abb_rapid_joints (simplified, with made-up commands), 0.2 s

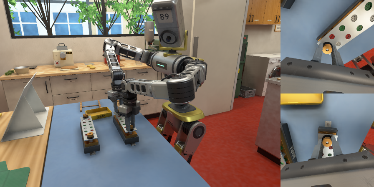R joints 112 24 -123 118 -83 60 161, 348 -77 82, 0 0 -100, -96 -28 0, 26. L joints 89 45 -100 122 -96 82 -160, 358 147 80, 1 1 -100, -85 -53 -1, 26. Torso joints 435. Base. Camera 629 908 513, -37 -87 -31, -92 40 -1
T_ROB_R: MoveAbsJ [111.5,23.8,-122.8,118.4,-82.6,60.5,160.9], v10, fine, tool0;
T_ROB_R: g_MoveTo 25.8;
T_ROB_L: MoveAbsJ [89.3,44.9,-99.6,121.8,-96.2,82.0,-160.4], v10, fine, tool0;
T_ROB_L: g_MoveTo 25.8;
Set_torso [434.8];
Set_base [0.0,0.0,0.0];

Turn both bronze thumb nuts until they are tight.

T_ROB_R: MoveAbsJ [111.6,23.9,-122.7,118.4,-82.5,60.6,160.8], v10, fine, tool0;
T_ROB_R: g_MoveTo 35.8;
T_ROB_L: MoveAbsJ [89.5,44.8,-99.7,121.5,-95.9,82.0,-151.3], v10, fine, tool0;
T_ROB_L: g_MoveTo 35.8;
Set_torso [434.0];
